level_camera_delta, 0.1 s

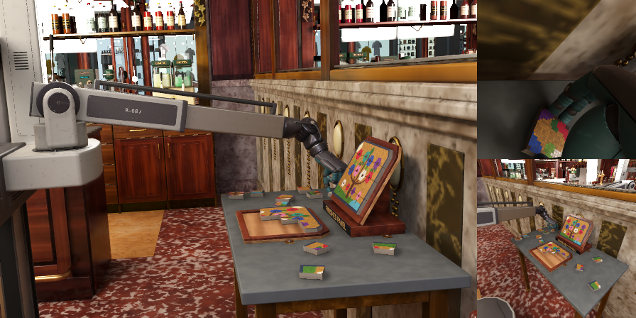R 313 391 1637, 0 100 0, 76 0 -65, 43, tips 15 16 122, 24 74 123, 6 74 123, -8 30 76, -17 31 67. Base. Camera 410, -1 16 99, 100 4 0

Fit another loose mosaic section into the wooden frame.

R500500500500500500485t501519496i499490499m499490498r500499496l501499496 B500500500
